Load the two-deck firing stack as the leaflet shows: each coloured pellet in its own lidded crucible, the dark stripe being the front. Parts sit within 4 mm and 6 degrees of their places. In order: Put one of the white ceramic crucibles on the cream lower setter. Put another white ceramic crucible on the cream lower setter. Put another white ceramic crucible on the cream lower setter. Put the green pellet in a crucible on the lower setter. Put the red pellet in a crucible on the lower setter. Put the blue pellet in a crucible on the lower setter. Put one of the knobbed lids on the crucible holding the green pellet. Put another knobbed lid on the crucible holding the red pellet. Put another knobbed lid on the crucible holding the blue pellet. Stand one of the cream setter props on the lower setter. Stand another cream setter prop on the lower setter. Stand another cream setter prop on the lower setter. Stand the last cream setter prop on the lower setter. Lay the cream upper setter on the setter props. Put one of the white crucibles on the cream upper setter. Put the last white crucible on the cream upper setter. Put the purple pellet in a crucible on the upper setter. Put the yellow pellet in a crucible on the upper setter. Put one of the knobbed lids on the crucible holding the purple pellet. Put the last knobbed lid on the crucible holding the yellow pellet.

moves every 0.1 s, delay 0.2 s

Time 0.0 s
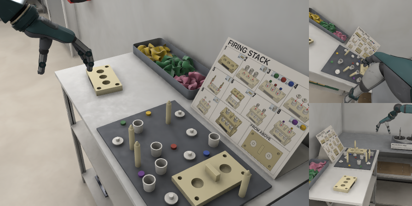C536 R444588412500600499597500523096t515488623i521606624m504606625e330543382

hold
B502500504
B508500513
B516500527
R501501501 B523501541
B530501554
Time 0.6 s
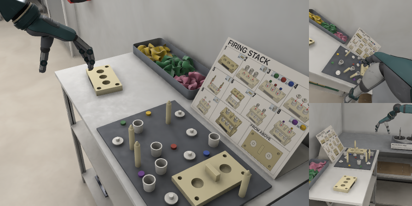C536 R444588415500600500597500525096t515488623i521606624m504606625e331543383

R500500501 B536502563
R501500501 B541503570
B544503576
B545503577
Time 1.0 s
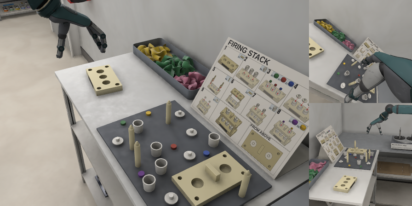C536 R450588445500600500590500543096t515488623i521606624m504606625e345543392

B545503578
R499500501 B544503577
B541503572
B537503565
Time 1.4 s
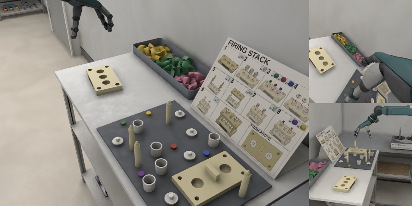C536 R449588476500600500580500560096t515488623i521606624m504606625e355543402

B532502554
R500499499 B525502542
B517501529
B510501516
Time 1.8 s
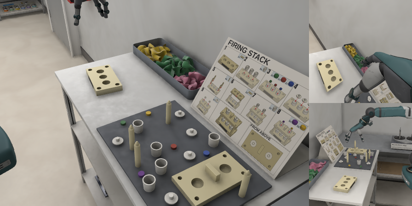C536 R443588505500600500568500573096t515488623i521606624m504606625e365543415

R500500498
hold
hold
hold
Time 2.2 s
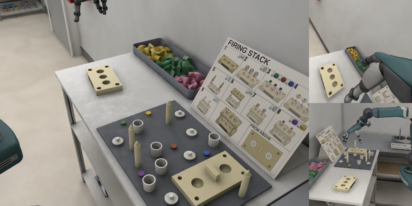C536 R441588511500600499565500576096t515488623i521606624m504606625e367543420

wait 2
B500500500
Ri499500500m500493500
Ri497500500m500467494
Ri495500500m501444473
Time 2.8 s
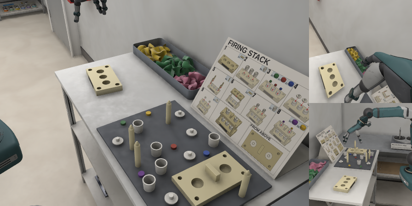C536 R441588510500600500565500576096t515488623i521606624m504606625e367543419

Ri495500500m502447456
Rm502469459
hold
Rm500497491
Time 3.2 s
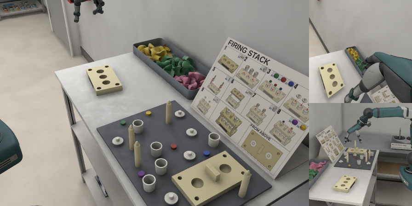C536 R441588510500600500565500576076t515488623i517605624m505553602e367543419

Rm500500494
hold
hold
R505505488500503500500t500509502i500485502
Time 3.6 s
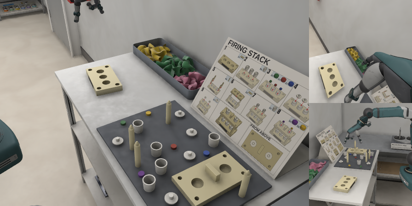C536 R441588510500600500565500576071t515488623i515605624m506543576e367543419

R511511476500506500500t500512502i500483502
R517517463500509500500t500511501i500485501
R521521456500511500500t500511500i500489500
R523522452500512500500t500509500i500496500
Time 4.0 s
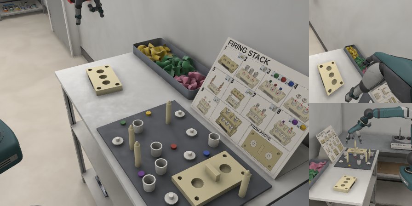C536 R443590506500600500568500573059t515494625i515594626m506544574e366543418

R524522450500513500500t500510500i500496500
R524522450499513500500t500502500i500496500
R524522449499513500500t500513499i501483498m500500498
R524522448499514500500t500502500i500499500m500499500
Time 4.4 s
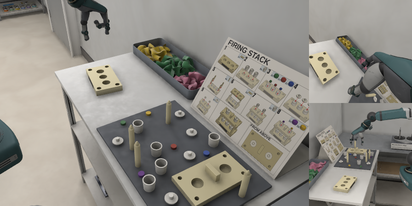C536 R453600485500600500581500559041t515508625i515584626m506544574e360543413

R524523448500514500500t500502500m500500501
R524523448499514499500m500500501
R524522448499514499500
R523522447499514500500
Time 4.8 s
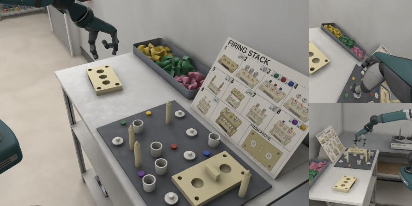C536 R461608468499600500590500544034t515512625i516579626m506543574e358543413

R523523447499514500500
R522523447499513500500
R522523447499513499500
R522523446499513499500
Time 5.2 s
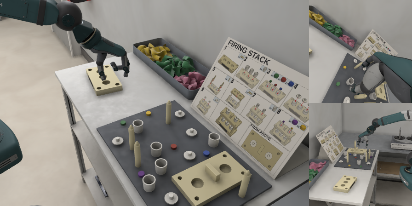C536 R471619446499600500597501523037t515511625i515582626m506544574e362543415

R521523446499513499500
R520522446500513500500
R520522446500513500500
R520523446499512500500
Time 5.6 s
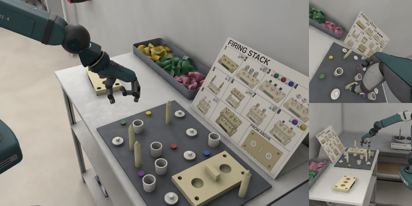C536 R478627428500600500600500508037t515511625i515582626m506544574e368543416

R520523446499511499500
R519522447499511499500
R519523447499511499500
R518525448499510500500
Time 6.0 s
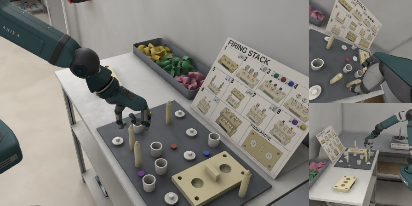C536 R487638405500600500599500488037t515511625i515582626m506544574e382545413

R517526452499509500500
R512526464499506499500
R507523477499504499500
R502514489
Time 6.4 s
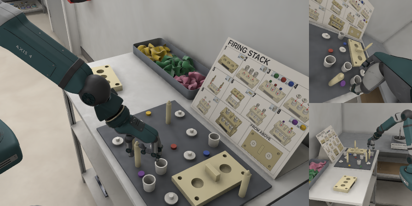C536 R494646388499600501597501476037t515511625i515582626m506544574e392548409

R501505495
hold
hold
R501509498t500506500i500495500
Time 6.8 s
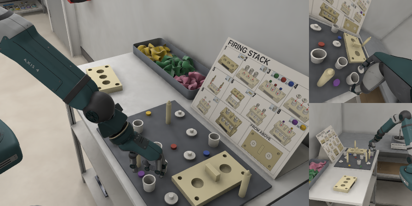C536 R496653383500600500596500473037t515511625i515582626m506544574e397550406

R502517497
R502519497
R500515499t500504500i500495500
R499508500t500504500i500495500
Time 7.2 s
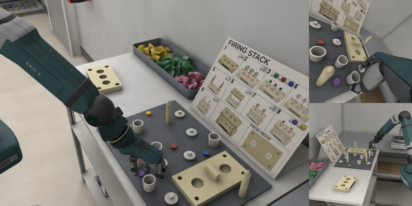C536 R496656382500600500596500473032t515515625i515579626m506544574e399551405

Rt500504500i500495500
Rt500505500i500494500
R500500500t500505500i500494500
Rt500505500i500494500
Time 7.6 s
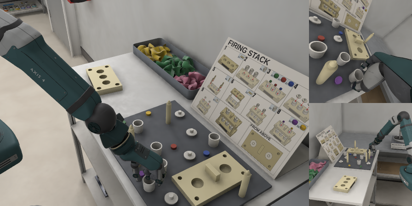C536 R496660381500600500596500473024t516519625i516574626m506544574e401552405

Rt500506500i500499500
Rt500504499i500495499
R500498500t500507498i501491498m500500497
R500486500t500509497i501488497
R500472502m500500497
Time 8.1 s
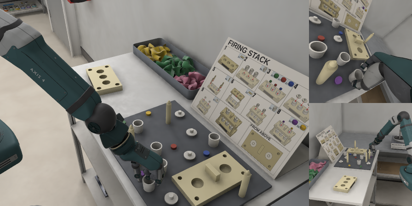C536 R496660381500600500596500473019t515523625i515571626m506544574e401552405

R497458507500499500500t501511498m500500497
R495451514500498501500m500500497
R492451524500496500500t501510498i501491498m500500497
R488457534500494500500t501511498i501490498m500500497
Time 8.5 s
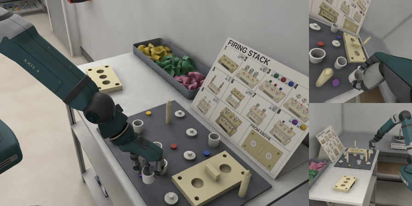C536 R496650383500600500596500473018t515523624i515569625m506544571e396549407

R484468543500492501500m500500497
R483478549500490501500m500500497
R482489553500489500500m500500497
R481495556500488500500
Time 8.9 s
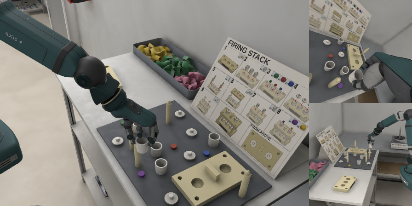C536 R490631397500600500599500483018t515523624i515569625m506544566e379544413

R481501557500487501500
R481505557501487501500m500501498
R481508557501487500500
R480509558501487500500
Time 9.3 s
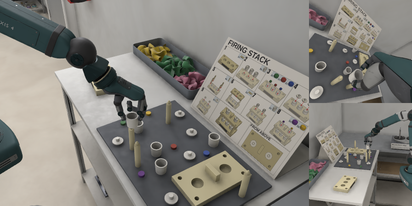C536 R483630416500600499600500498018t515524624i515569625m506544564e373543415

R480509558501486501500
R480509558500485501500
R480509558501485500500
R479508559501486500500
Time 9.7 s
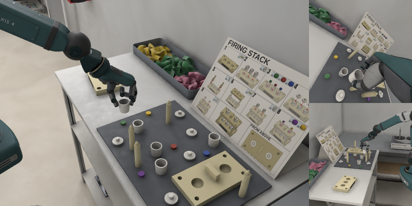C536 R475633438500600500599500517018t515524624i515569625m506545562e368543416

R479508558501486500500
R479509558501485500500
R478510559501485501500
R478509559501486501500
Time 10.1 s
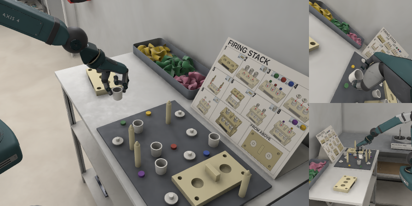C536 R466636462500600500592500539018t515524624i515569625m506545562e369543418

R478509558501486500500
R478509558501486500500
R478509558501487500500
R478509558501487500500
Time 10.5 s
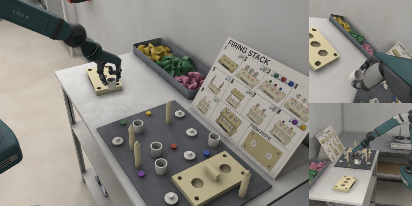C536 R458640485500600499582500557018t515524624i515569625m506545562e374544423

R478509557501487500500
R477509557500488500500
R477509557500489501500
R477509557501489500500
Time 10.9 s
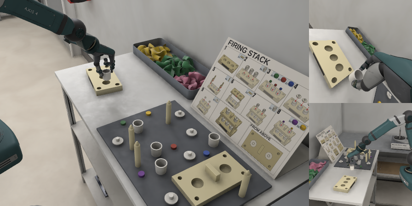C536 R450643507500600499570500571018t515524624i515569625m506545562e379546432

R478509557501490500500
R479510555501490500500
R482514546501492500500
R486518534501494500500
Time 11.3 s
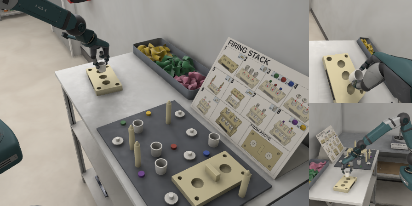C536 R443646526500600499560501580018t515524624i515569625m506545562e383549441

R491515519
R495511508
Rt500507499i501492499m500500501
Rt500505499i501495499m500500502
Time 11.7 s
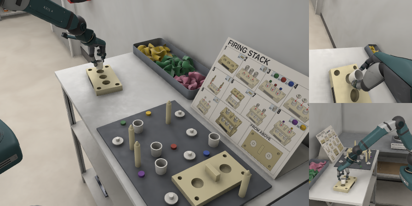C536 R438652541500600500553500585018t515524624i515569625m506545562e386554451

Rm500499503
R500500500m500499504
R500501500
R501507499
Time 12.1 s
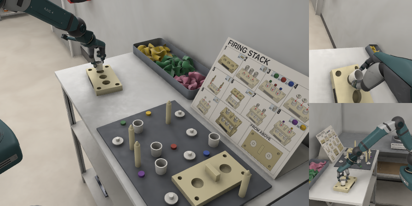C536 R437653541500600500553500585019t515523624i515569626m506545564e386554451

R502514499
R502516499
R501514499
R500508499
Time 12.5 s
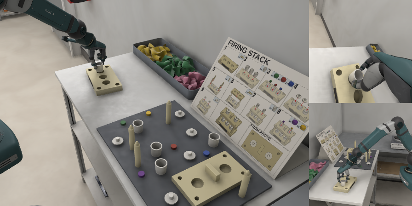C536 R438656541500600500553500585018t515523624i515570626m506544567e387554452

hold
hold
hold
R500500500t500503500i500497500
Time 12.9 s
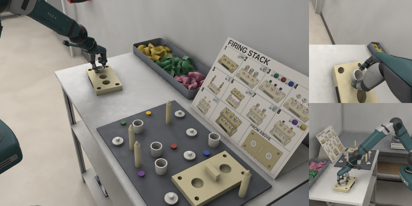C536 R438660541500600500553500585018t515523624i515570626m506544567e388556454

R500501500t499500500i500499500
Rt500498500i500502500
R500498500t500496500i500504500
R501487498t500490500i500511500m500500502
R502472495500501500500t500489500i500512500m500500504
